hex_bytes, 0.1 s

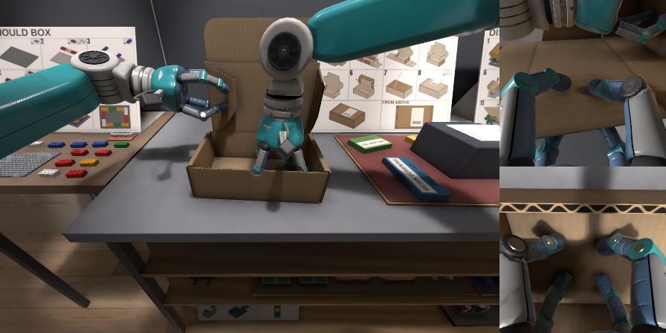R 55 228 296, 1 100 0, -67 1 75, 47, tips 0 -33 121, 27 0 120, 0 27 120, -27 0 121. L -51 97 373, 98 17 8, -7 70 -71, 18, tips 0 17 121, 24 0 119, 0 -14 119, -15 0 119. Base. Head 0 36. Camera 241, 0 58 82, 100 0 0

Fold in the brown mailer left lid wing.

800800800800800800941800800800800800800800800800800800800800800800800800800D1380080C7F87EC800803800800800800800800800800800800800
